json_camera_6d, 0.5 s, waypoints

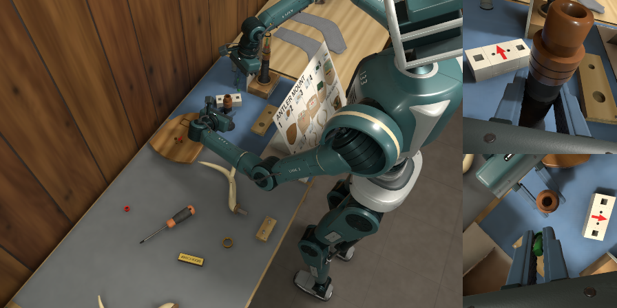R 24 -242 1354, -21 67 71, -50 -70 51, 9. L -9 -162 1468, 50 -40 77, 85 43 -32, 30. Base. Camera 1187, -1 -58 -82
{"right": {"position": [0.024, -0.242, 1.354], "rotation": [-0.840, 0.247, -0.482, -0.500, -0.699, 0.512], "gripper": 0.009}, "left": {"position": [-0.009, -0.162, 1.468], "rotation": [0.199, -0.809, -0.554, 0.845, 0.428, -0.320], "gripper": 0.030}, "base": [0.000, 0.000, 0.000]}

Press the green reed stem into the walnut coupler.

{"right": {"position": [-0.008, -0.234, 1.356], "rotation": [-0.959, -0.038, -0.282, -0.138, -0.803, 0.579], "gripper": 0.000}, "left": {"position": [-0.009, -0.160, 1.469], "rotation": [0.198, -0.811, -0.551, 0.846, 0.425, -0.322], "gripper": 0.000}, "base": [0.000, 0.000, 0.000]}
